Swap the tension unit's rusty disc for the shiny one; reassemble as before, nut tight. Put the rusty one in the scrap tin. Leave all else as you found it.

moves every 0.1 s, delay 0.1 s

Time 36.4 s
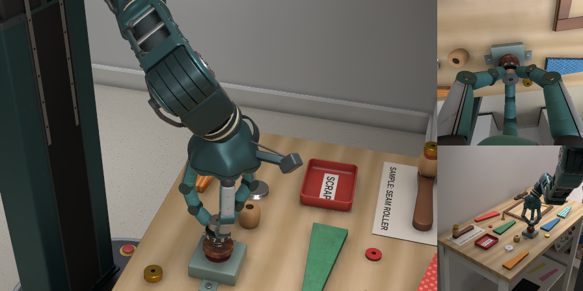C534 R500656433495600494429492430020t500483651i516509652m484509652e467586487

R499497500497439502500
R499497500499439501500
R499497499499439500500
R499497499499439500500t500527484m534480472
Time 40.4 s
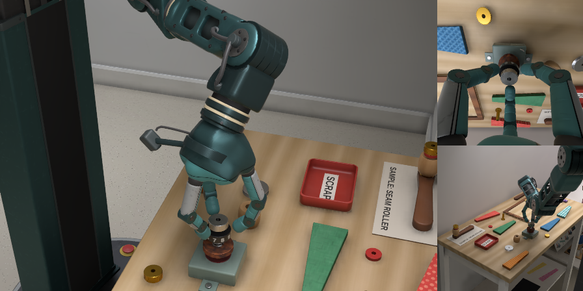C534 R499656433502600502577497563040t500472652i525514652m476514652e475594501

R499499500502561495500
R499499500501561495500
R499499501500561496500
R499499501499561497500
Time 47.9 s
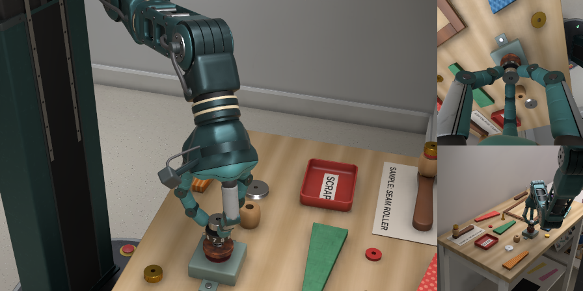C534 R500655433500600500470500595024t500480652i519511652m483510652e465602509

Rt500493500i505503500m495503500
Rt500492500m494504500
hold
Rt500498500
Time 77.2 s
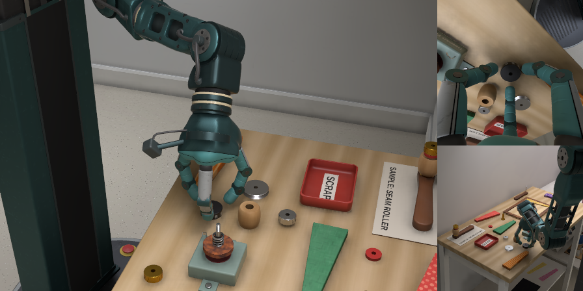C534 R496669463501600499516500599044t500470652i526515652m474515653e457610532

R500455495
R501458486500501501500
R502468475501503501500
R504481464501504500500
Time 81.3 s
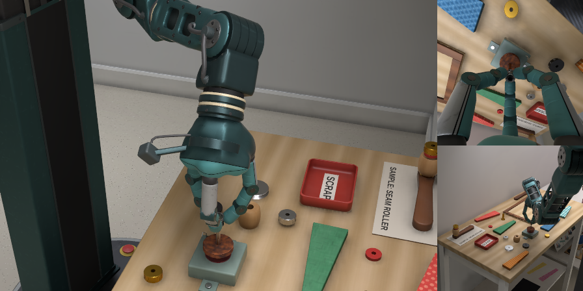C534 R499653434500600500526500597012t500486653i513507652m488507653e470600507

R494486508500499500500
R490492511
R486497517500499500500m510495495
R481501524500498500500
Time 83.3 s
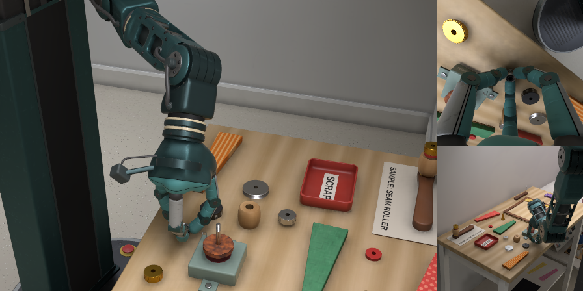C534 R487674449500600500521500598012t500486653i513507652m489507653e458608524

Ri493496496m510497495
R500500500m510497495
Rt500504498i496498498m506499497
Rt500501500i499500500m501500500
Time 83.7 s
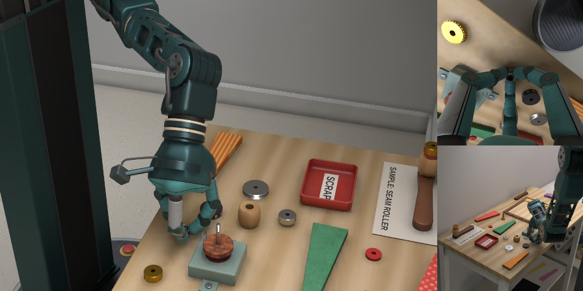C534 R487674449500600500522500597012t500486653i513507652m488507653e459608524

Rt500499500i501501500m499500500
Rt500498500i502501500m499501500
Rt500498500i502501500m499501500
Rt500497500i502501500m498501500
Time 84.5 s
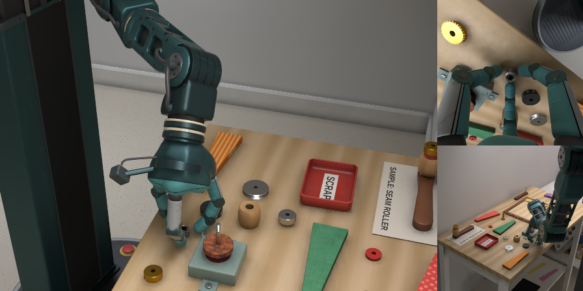C534 R487674449500600500522500597034t500474652i522513652m479512652e459608524

hold
hold
hold
hold
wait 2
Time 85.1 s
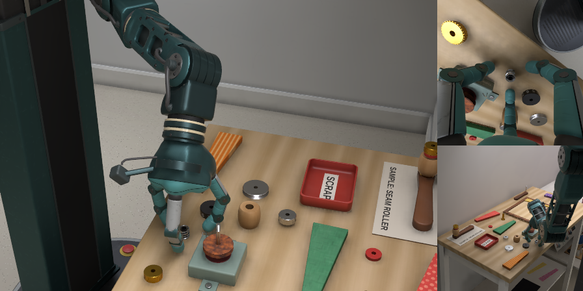C534 R487674449500600500522500597056t500464652i531518653m469518652e459608524

R500493500
R500481500
R500467500
R501457500
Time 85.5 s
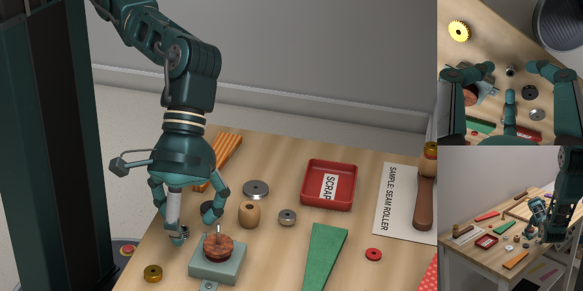C534 R487669449500600500522500597056t500464652i531518653m469518652e458608524

R504454495
R510459487
R517470478501502501500
R523485472
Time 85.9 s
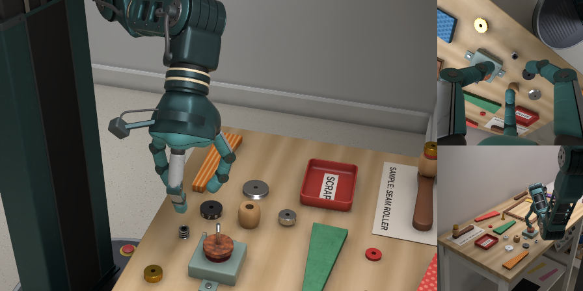C534 R489651446500600499522501597056t500464652i532518653m469518652e460607521

R524495471500502500500
R519501476500502500500
R513505484
R508511490
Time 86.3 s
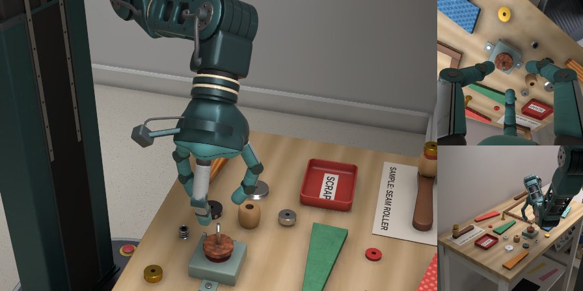C534 R498650435499600501526500597056t500464652i531518653m469518652e468601510

R504518495
R502526497
R500531499
R500531500
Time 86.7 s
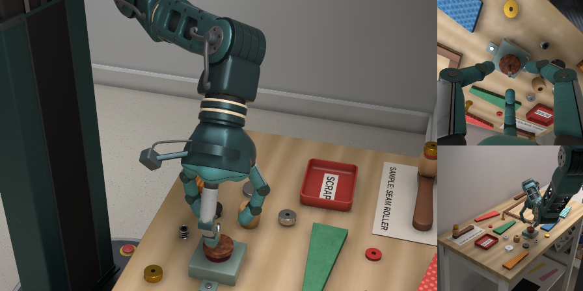C534 R499658433499600501526500597056t500464652i531518653m469518652e470599507

R500524500
R500512501
hold
hold
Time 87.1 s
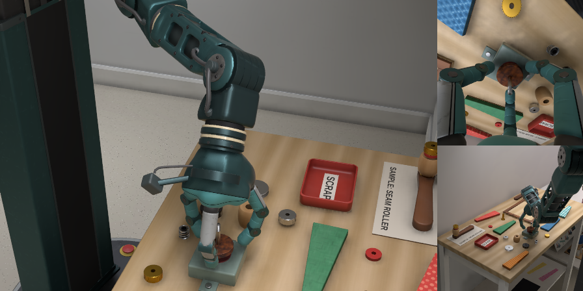C534 R499666433499600500526500597056t500464652i532518653m469518652e470599506

R500500500t500504500i495497499m504498500
hold
Rt500504500
Rt500504500i496498500m504498500
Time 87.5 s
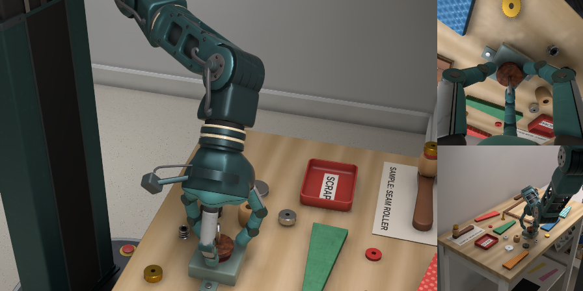C534 R499666433499600500526500597049t500467652i528516652m472516652e470599506

Rt500504500i496498500m504498500
Rt500504500m504498500
Rt500499500i499499500m504498500
Rt500501499i498499499m502499499
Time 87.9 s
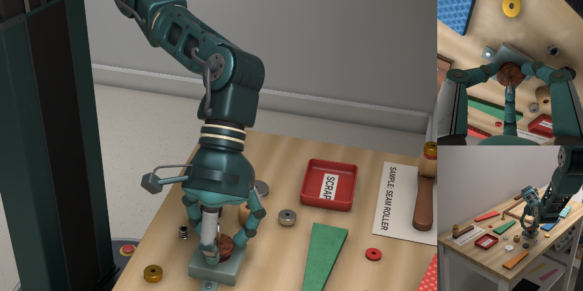C534 R499666433500600500526500597042t500471652i525514652m475515652e470599506

Rt500506498i492495497m507496497
Rt500511497i487493495m512493495
R500494500t500511496i486492494m513493494
R500482500
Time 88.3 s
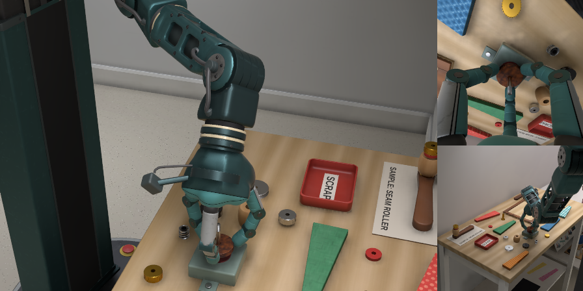C534 R499666433499600500526500597039t500472652i524514652m476514652e470599506

R500471500m512493495
R500465500500500499500t500510497
R501467501
R502474502
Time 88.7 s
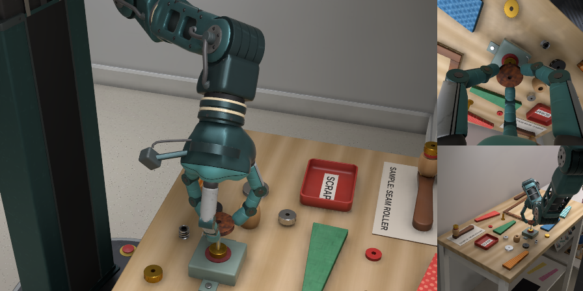C534 R499654433500600500526500597038t500472652i524514652m477514651e470600507

R506483505500498500500
R510490509500497501500
R515495514500495501500
R522498520500493500500
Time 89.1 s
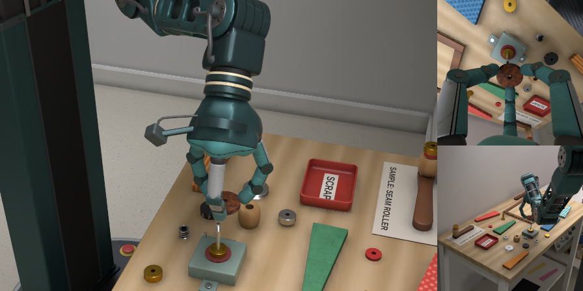C534 R502648436500600500523500597038t500472652i524514652m477514651e471600508

R531499527500491500500
R539500535501488500500
R544500539501486500500
R545500541500486499500
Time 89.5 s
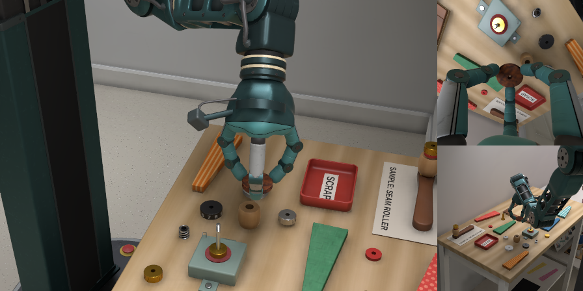C534 R515647448500600500509500600038t500472652i524514652m477514651e474601513

R546500541500486499500
R545500541500486500500
R544501539501486500500
R539503535501488500500
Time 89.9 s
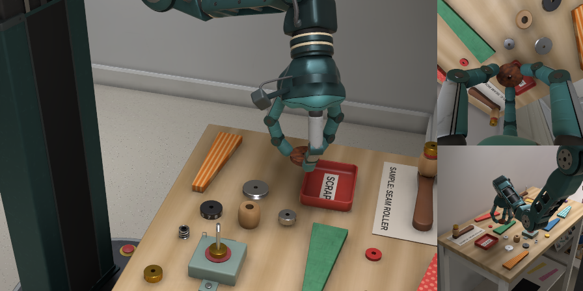C534 R534647465500600499489501599038t500472652i524514652m477514651e479602520

R533511529501490499500
R525523522500492499500
R516532515500495500500
R507531507
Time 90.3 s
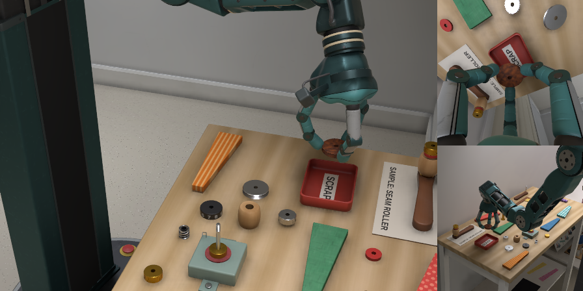C534 R547654476500600500475500597038t500472652i524514652m477514651e484600524

R502523501500499499500
R500512500
hold
hold
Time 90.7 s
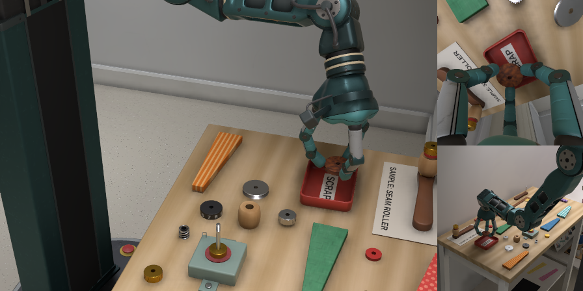C534 R548662477500600500474500597038t500472652i524514652m477514651e485600525

hold
Rt500510496i486494495m512494496
R500503500i486494495m512494496
R500510502500501500500i486494494
R501517503i486494494m512494495
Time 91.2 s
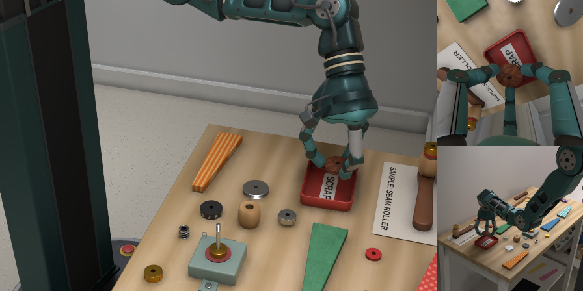C534 R548662477500600500474500597038t500472652i524514652m476514652e485600525

R501520503i486494494m512494495
R500518501i487494495m512494495
R500516500i487494495m512494495
R500512500i487494495m512494495
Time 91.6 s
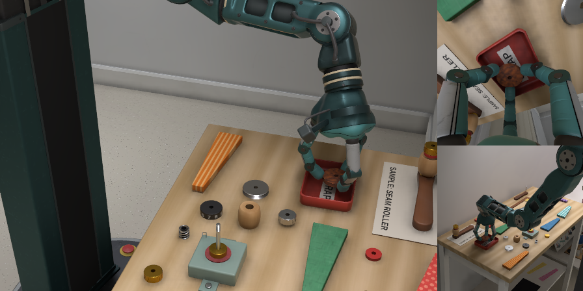C534 R548670478500600500475500597038t500472652i523514652m476514652e486600525

Ri486494495m512494495
Ri486494495m512494495
Ri486494494m512494495
Ri486494494m512494495
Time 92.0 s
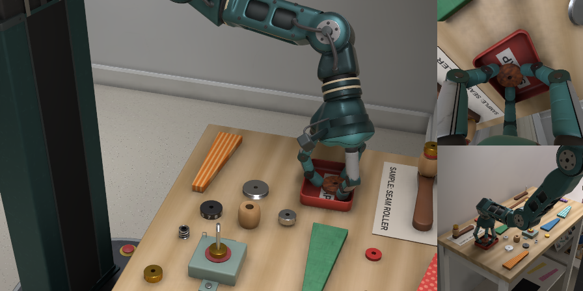C534 R548673478500600500475500597038t500472652i524514652m476514652e486599524

Rt500506498i492497497m507497497
Rt500501500i499500500m501500500
Rt500499500i501500500m499500500
Rt500499500i501501500m499501500
Rt500498500i502501500m498501500
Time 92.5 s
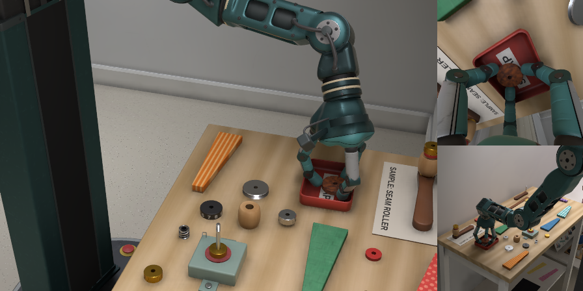C534 R548673478500600500475500597042t500470652i525514652m475514652e486600525

hold
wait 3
R500499500
R500492500
R500480500i502501500m499501500
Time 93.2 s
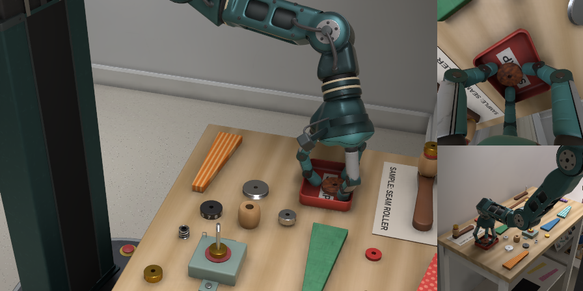C534 R548673478500600500475500597045t500469652i526515652m473515652e486600525

R500466500t500499500
R498456500
R490455500t500499500
R476462500500499501500
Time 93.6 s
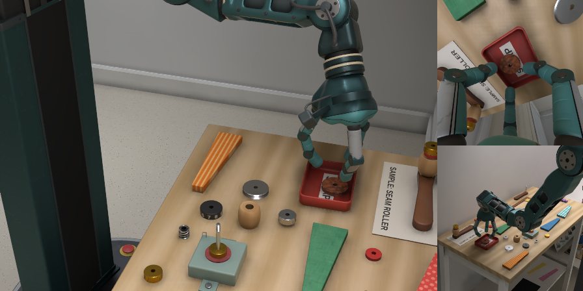C534 R548660478501600500475501597047t500468652i528516652m473516652e484601526

R462475499m499500500
R451488499501498501500
R447499499501498501500
R449507500500498500500
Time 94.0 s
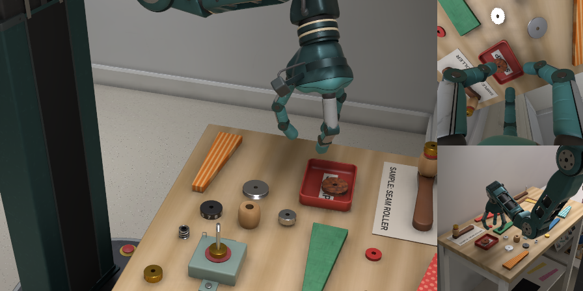C534 R537649478500600499474501596048t500468652i528516652m472516652e474606528

R458518500500498500500
R472532500
R485540500
R494538500
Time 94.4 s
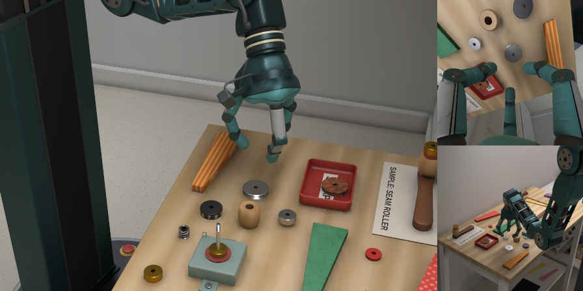C534 R517656478500600500471500596048t500468652i528516652m472516652e460610534

R499526499
R500513500
hold
hold
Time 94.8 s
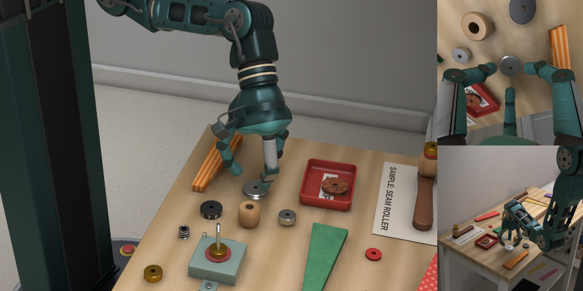C534 R515667477500600500471500596048t500468652i528516652m472516652e458610536

hold
R500508500500499500500t500497500i502501500m498501500
R500516499
R499519499i502501500m498501500
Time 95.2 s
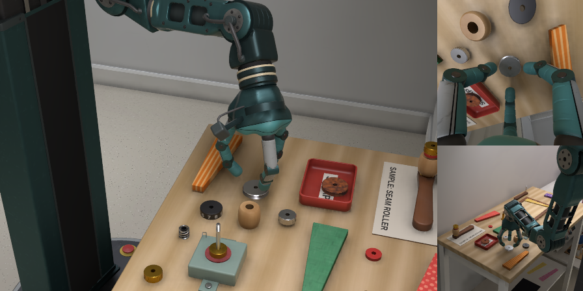C534 R515668478500600500470500595049t500467652i528516652m471516652e458610536

R499516500
R499510500
hold
R499503500
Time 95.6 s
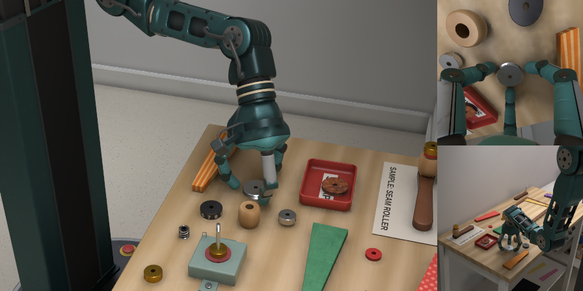C534 R515674478500600500470500595053t500465652i530517652m470517652e458610536

hold
Rt500502500i499499500m502499500
Rt500505500i497498500m504498500
hold
Rt500505500
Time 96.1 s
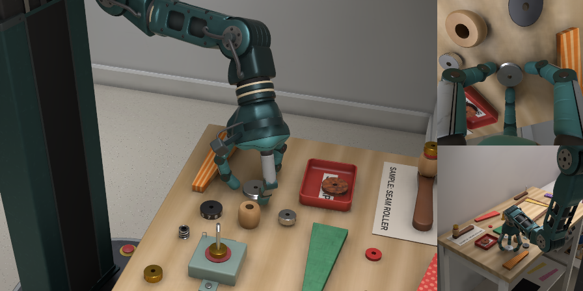C534 R515674477500600500470500595050t500468652i529517652m471517652e458610536

Rt500505500i497498500m503498500
Rm503498500
Rt500505500i497498501m503498501
Rt500505500i497498501m503498501
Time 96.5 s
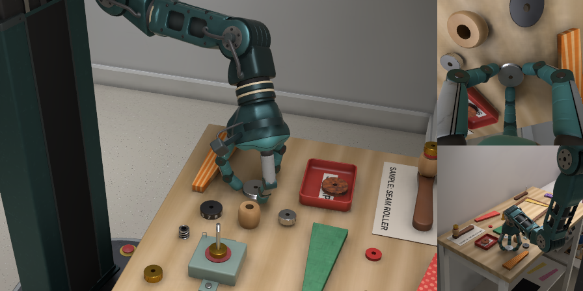C534 R515674477501600500470501595043t500472653i526515652m474515652e458610536

Rt500499500m499500500
Rt500503499i497498499m503498499
Rt500506497i493496497m508495497
Rt500509497i491495497m511494496
R500501501
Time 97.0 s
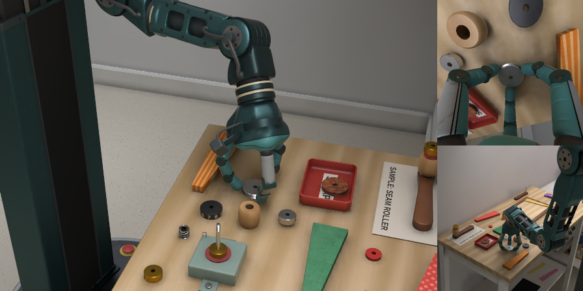C534 R515674477500600500470500595040t500473652i525514652m474515652e458610536

R500490501i492495497
R500476501
R500459500
R499451499
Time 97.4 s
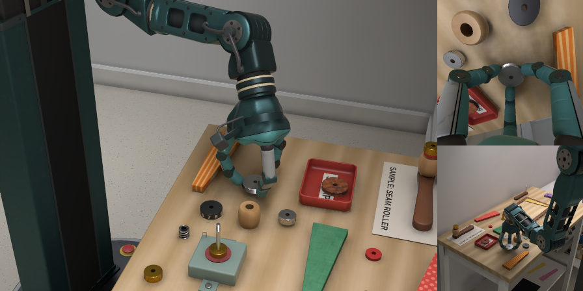C534 R515670478500600500470500595039t500474652i525514652m475514652e458610536

R497451492500503500500
R495458484500506500500
R492472473500510501500
R488485463500513501500
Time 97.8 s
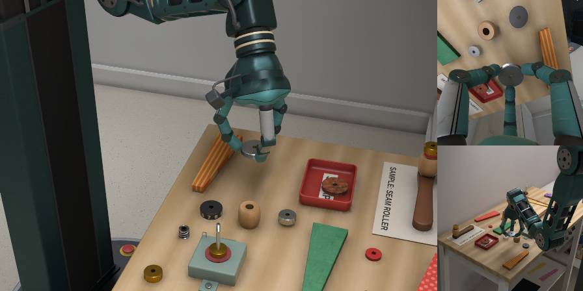C534 R514651475501600499474501596039t500474652i525514652m475514652e460610534

R484495453500517500500
R481498447500519500500
R480500445500520500500
R481499447500519500500
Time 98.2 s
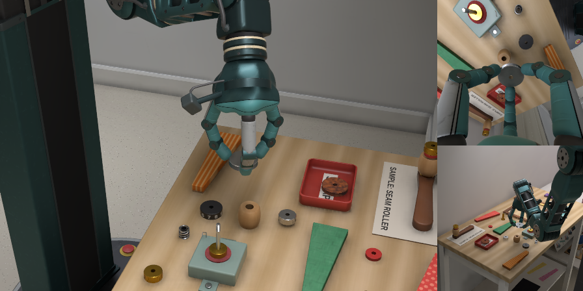C534 R508647457500600500496500600039t500474652i525514652m475514652e465607523

R484500454499517500500
R488500464499513500500
R491502476499509501500
R494503484499506501500
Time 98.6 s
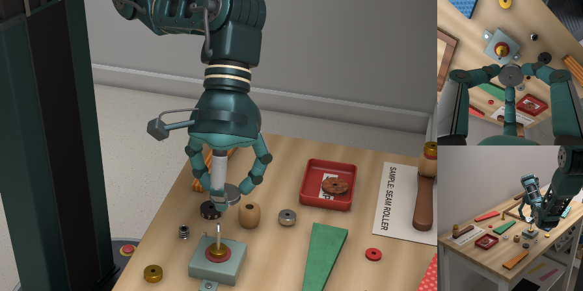C534 R501648438500600500519500598039t500474652i525514652m475514652e469601510

R497508491500504500500
R498511495
R499509499
R500503500
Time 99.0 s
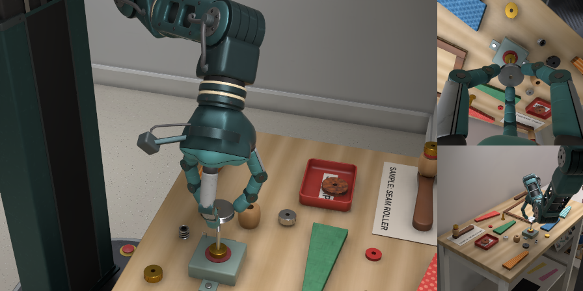C534 R499650433500600500526499597039t500474652i525514652m475514652e470599506

R501500501499500500500
hold
hold
R500502499
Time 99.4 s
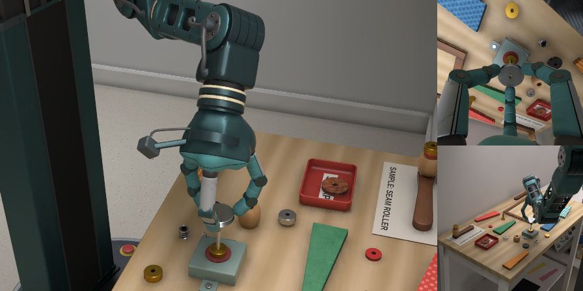C534 R499651433500600500526500597039t500474652i525514652m475514652e470599507

R500505499i491496497
R500505499
R500504500i491496497
R500504500t500507498i491496496
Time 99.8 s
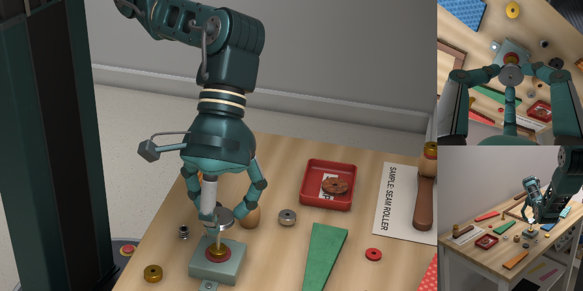C534 R499653433500600500526500597039t500474652i525514652m475514652e470599507

R500504500
R500503500
R500503500
hold
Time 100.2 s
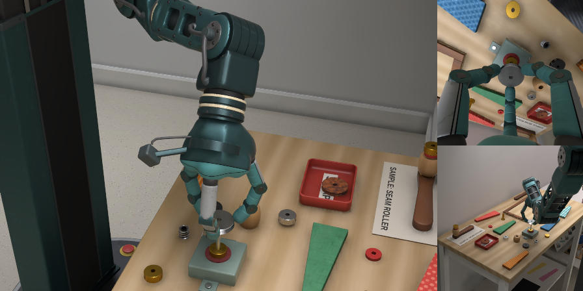C534 R499654433500600500526500597039t500474652i525514652m475514652e470599507

hold
hold
R500507500
R500513500
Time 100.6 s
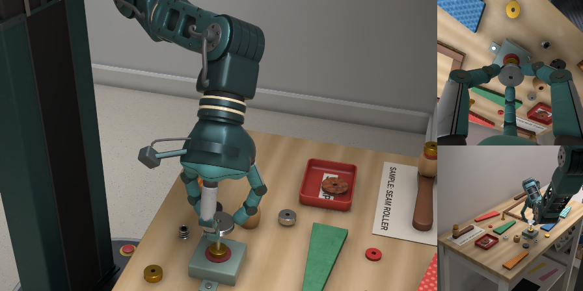C534 R499655433500600500526500597039t500474652i525514652m475514652e470599507

R500517500
R500517500i491496497
R500517500
R500515500
